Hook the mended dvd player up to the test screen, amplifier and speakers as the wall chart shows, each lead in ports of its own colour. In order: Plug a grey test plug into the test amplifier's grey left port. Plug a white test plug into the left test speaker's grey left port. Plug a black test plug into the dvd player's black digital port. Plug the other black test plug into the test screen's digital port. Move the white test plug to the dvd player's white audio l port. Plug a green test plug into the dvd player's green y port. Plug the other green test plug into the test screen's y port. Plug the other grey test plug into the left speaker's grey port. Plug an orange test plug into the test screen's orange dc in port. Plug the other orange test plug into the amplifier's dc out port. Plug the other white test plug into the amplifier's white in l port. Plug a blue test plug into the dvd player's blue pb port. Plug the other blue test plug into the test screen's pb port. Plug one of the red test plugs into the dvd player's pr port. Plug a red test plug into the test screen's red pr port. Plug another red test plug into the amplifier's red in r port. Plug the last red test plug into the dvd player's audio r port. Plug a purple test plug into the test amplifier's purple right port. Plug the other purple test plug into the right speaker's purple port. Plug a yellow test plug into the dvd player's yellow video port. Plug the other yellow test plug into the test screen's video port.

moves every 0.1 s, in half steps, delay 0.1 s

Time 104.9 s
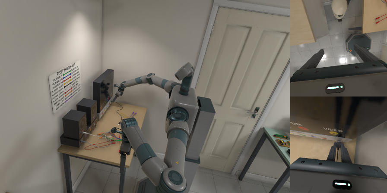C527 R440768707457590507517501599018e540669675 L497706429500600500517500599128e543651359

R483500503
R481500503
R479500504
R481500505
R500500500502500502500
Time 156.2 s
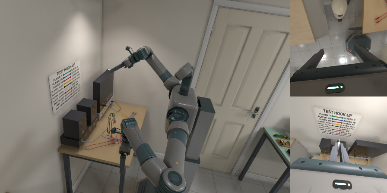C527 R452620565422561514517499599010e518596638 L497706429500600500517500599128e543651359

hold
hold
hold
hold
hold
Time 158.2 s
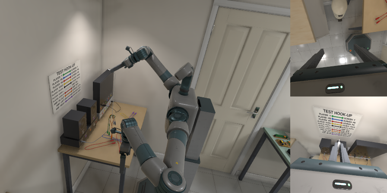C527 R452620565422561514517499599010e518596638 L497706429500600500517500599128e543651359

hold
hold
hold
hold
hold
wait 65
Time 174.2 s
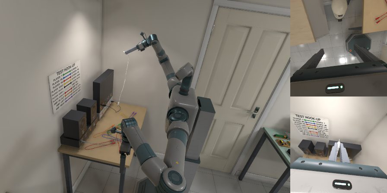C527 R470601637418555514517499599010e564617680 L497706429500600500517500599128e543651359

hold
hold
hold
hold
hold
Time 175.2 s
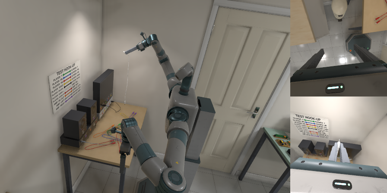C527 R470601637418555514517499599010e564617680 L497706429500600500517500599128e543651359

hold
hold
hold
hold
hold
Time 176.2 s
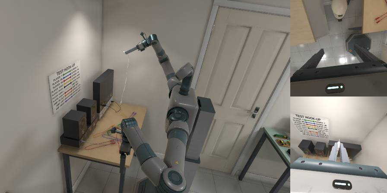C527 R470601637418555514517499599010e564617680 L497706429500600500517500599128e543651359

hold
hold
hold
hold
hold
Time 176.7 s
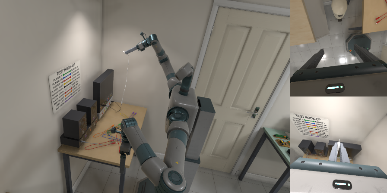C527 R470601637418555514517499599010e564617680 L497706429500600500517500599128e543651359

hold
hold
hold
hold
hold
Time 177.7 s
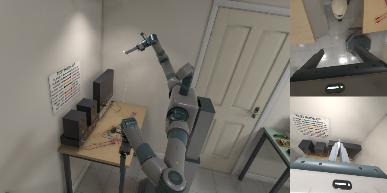C527 R470601637418555514517499599010e564617680 L497706429500600500517500599128e543651359

hold
hold
hold
hold
hold
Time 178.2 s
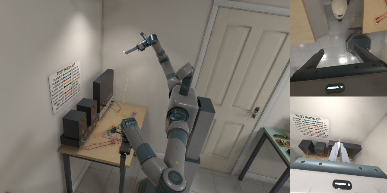C527 R470601637418555514517499599010e564617680 L497706429500600500517500599128e543651359

hold
hold
hold
hold
hold
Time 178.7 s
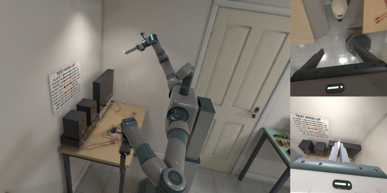C527 R470601637418555514517499599010e564617680 L497706429500600500517500599128e543651359

hold
hold
hold
hold
hold
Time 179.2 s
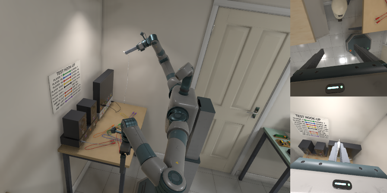C527 R470601637418555514517499599010e564617680 L497706429500600500517500599128e543651359

hold
hold
hold
hold
hold
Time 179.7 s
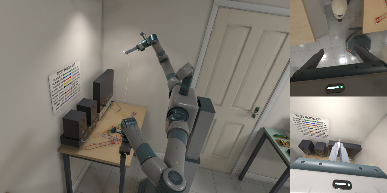C527 R470601637418555514517499599010e564617680 L497706429500600500517500599128e543651359

hold
hold
hold
hold
hold
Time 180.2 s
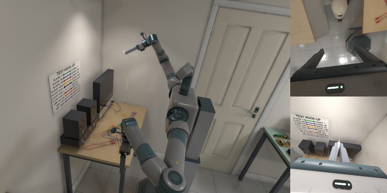C527 R470601637418555514516499599010e564617680 L497706429500600500517500599128e543651359

hold
hold
hold
hold
hold
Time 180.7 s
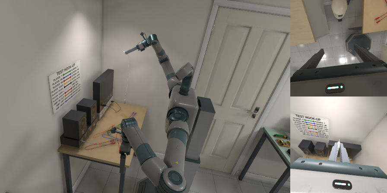C527 R470601637418555514517499599010e564617680 L497706429500600500517500599128e543651359

hold
R511512504498500498500
R521530510499500496500
R533556518497500491500
R546578526498500487500
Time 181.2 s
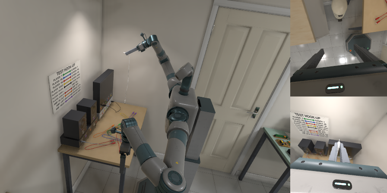C527 R473605638419557514517499599010e567620681 L497706429500600500517500599128e543651359

R559602537497500483500
R568618540495500481500
R574626543496500479500
R576632544496500477500
R572634541496500477500
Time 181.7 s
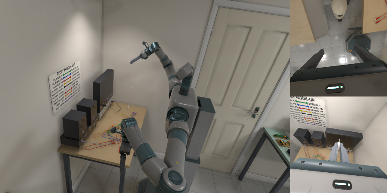C527 R486629646427567513517499599010e582634687 L497706430500600500517500599128e543651359

R566638538496500477500
R548642527495500481500
R528648513497500485500
R497648495498500489500
R471644479499500492500
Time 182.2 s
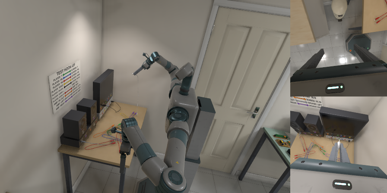C527 R494660652436576511517500599010e598647688 L497706430500600500517500599128e543651359

R447638466499500494500
R433632456499500496500e441500502
R423626450499500496500e418496502
R420622449499500496500
R418620449499500496500
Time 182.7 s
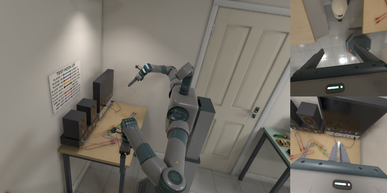C527 R480688643440579511517499599010e586647688 L497706430500600500517500599128e543651359

R415620451499500496500
R417624453499498496500
R418626457
R422628460498500498500e392534477
R423630464498500498500
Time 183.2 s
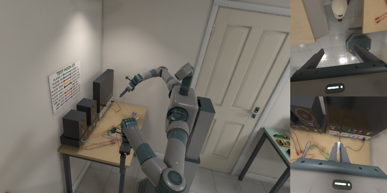C527 R463715634443582510517500599010e563652685 L497706429500600500517500599128e543651359

R426632469498500498500
R428636473
R429638475500500498500e410562460
R428636479500500498500e414564457
R427630485e419562453
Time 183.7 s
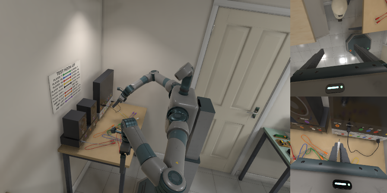C527 R448744628446583509516500599010e543664678 L497706429500600500517500599128e543651359

R426624493500500500500e425564450
R429606500e437556454
R436586505e446548458
R448562507
R462542508
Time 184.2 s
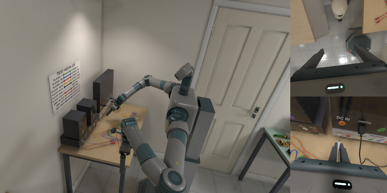C527 R434766627446584509516500599010e531675669 L497706429500600500517500599128e543651359

R477522506
hold
hold
hold
R500498500
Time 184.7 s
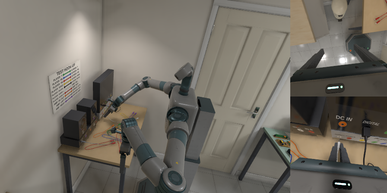C527 R431769628446583509516500599010e530677667 L497706429500600500517500599128e543651359

hold
hold
hold
hold
hold
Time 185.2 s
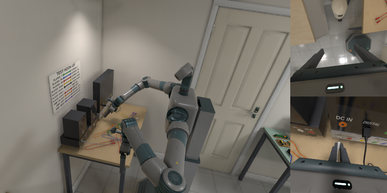C527 R430769628446583509516500599010e529677667 L497706429500600500517500599128e543651359

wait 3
R498496500
R494496501
R490496500
R489498502
R489498502
R489498504
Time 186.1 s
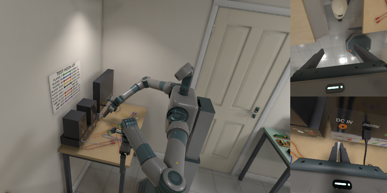C527 R429769628446583509516500599010e528677666 L497706429500600500517500599128e543651359

R489498504
R489498502
R487496504
R487496504
R487496504
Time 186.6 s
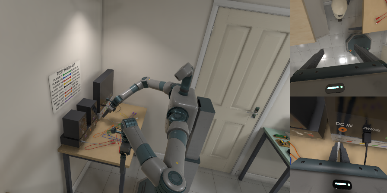C527 R426769628446584509516500599010e527677665 L497706429500600500517500599128e543651359

R487496504
R485496505
R481496507
R479496506
R481496507
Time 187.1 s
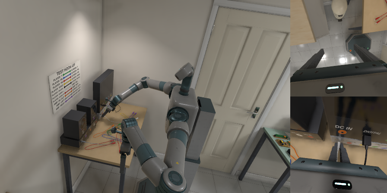C527 R424769628447584509516500599011e525677664 L497706429500600500517500599128e543651359

R502498500500500502500
R502498502
hold
hold
hold
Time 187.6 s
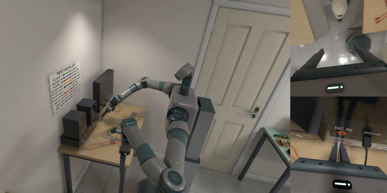C527 R424769628447584509516500599010e526677664 L497706429500600500517500599128e543651359

hold
R500496502502500502500
hold
hold
hold
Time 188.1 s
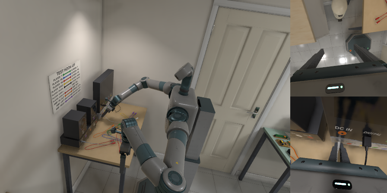C527 R424769628446584509516500599010e526677664 L497706429500600500517500599128e543651359

R502496502500500502514
hold
R502496500
R502498500
hold
hold
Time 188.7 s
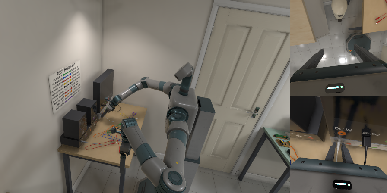C527 R424769628446584509516500599024e526677665 L497706429500600500517500599128e543651359

R504496501
R513484498
R523470496500502500500
R540448491500506500500
R558438484500514500500
R570446474500536500500e507490507
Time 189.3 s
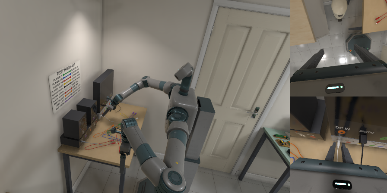C527 R430762627446584511519500598024e529674668 L497706429500600500517500599128e543651359

R576464462500556500500e480506484
R573486456500574500500e454524461
R569500455500582500500
R565510454502584500500
R565512453502586500500
